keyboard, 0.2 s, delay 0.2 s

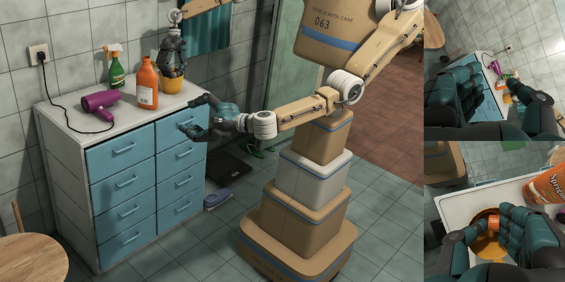R -138 867 1884, 0 93 -37, -87 -18 -45, 22, tips 0 -27 180, 43 21 184, 14 21 184, -14 21 184, -43 21 184. L -18 724 1226, -84 23 49, 5 -87 49, 54, tips 0 42 180, 43 -38 184, 14 -38 184, -14 -38 184, -43 -38 184. Camera 1792, 3 55 83, 100 -6 0

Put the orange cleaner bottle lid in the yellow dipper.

R> z9 thumb 0 -1 0 index 0 2 0 middle 0 2 0 ring 0 3 0 little 0 2 0 L> x1
